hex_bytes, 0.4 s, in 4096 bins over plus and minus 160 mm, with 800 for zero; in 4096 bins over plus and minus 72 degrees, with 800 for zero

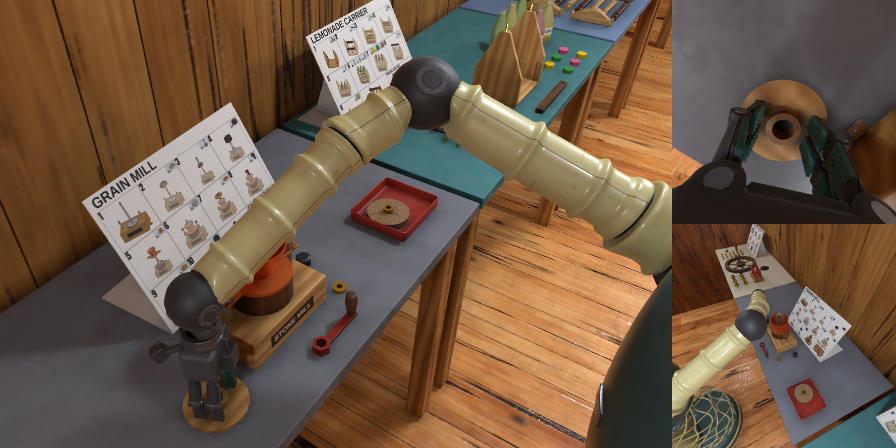R -204 878 613, 0 100 0, 16 0 99, 56. Base. Camera 903, 0 63 77, 100 0 0

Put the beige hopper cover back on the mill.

801800806800800800DAF800800800
